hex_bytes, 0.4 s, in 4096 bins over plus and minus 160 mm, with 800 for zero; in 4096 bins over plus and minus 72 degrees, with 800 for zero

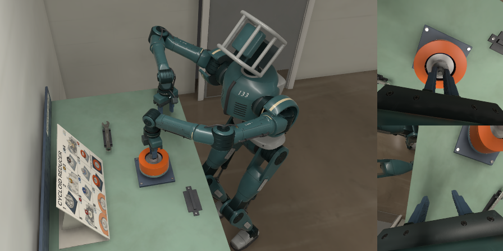R -73 1247 1416, 0 100 0, -73 0 -69, 54. L -121 1293 1196, -1 100 -1, 40 0 -92, 16. Base. Camera 1408, 2 68 73, 100 -3 0

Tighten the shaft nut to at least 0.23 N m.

80080080080080080081A801802803806805B0FB81800800800
